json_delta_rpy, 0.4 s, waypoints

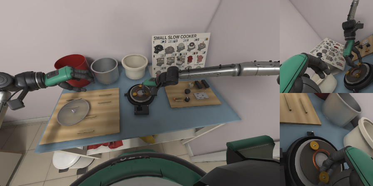R 450 -121 50, -1 0 -100, 77 64 -1, 17, tips 15 32 124, 25 64 125, 6 64 125, -10 41 57, -22 42 51. L 427 175 197, 20 -55 -81, -27 77 -58, 46, tips 15 -16 125, 24 -77 125, 6 -77 125, -10 -40 66, -21 -39 60. Base. Head -9 48. Camera 104 -12 511, 61 -10 -79, -16 -99 1

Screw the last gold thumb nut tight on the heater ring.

{"right": {"position": {"x": -1.1, "y": 0.1, "z": -0.4}, "rotation": {"roll": -0.2, "pitch": -0.3, "yaw": -42.7}, "grip": 0.02, "thumb": {"thumb_x": 1.6, "thumb_y": 11.6, "thumb_z": -3.0}, "index": {"index_x": -1.9, "index_y": -9.1, "index_z": -2.7}, "middle": {"middle_x": -0.3, "middle_y": -8.6, "middle_z": -3.3}, "ring": {"ring_x": 0.0, "ring_y": 2.0, "ring_z": -1.0}, "little": {"little_x": 0.3, "little_y": 0.1, "little_z": -0.5}}, "left": {"position": {"x": -0.4, "y": -0.3, "z": 0.5}, "rotation": {"roll": 0.0, "pitch": -0.1, "yaw": 0.0}, "thumb": {"thumb_x": 0.3, "thumb_y": 0.3, "thumb_z": 0.0}, "index": {"index_x": 0.0, "index_y": 0.8, "index_z": 0.0}, "middle": {"middle_x": 0.0, "middle_y": 0.8, "middle_z": 0.0}, "ring": {"ring_x": 0.0, "ring_y": 0.0, "ring_z": -0.2}, "little": {"little_x": 0.2, "little_y": 0.0, "little_z": 0.1}}}
